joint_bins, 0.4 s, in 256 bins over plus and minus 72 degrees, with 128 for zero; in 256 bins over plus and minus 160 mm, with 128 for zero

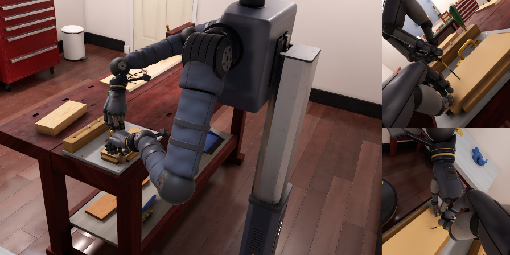R joints 65 13 -91 73 100 -60 -60, 457 55 110, -4 -6 -100, -37 93 -4, 0, tips 11 47 121, 21 44 123, 7 55 126, -12 51 121, -28 49 109. L joints -6 30 -41 108 -22 -33 48, 432 99 37, 36 -13 -92, -87 32 -38, 2, tips 15 -39 123, 21 -55 126, 4 -55 125, -12 -56 122, -28 -58 109. Torso joints 916. Base. Camera -295 1071 848, 36 -79 -50, -89 -46 7

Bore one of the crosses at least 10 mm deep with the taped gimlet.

128 137 121 155 75 151 222 0 127 128 129 128 128 128 128 128 128 128 128 128 128 128 128 128 128 128 128 128 128 128 51 128 128 128 128 128 128 128 128 128 128 128 128 128 128 128 128 128 128 128
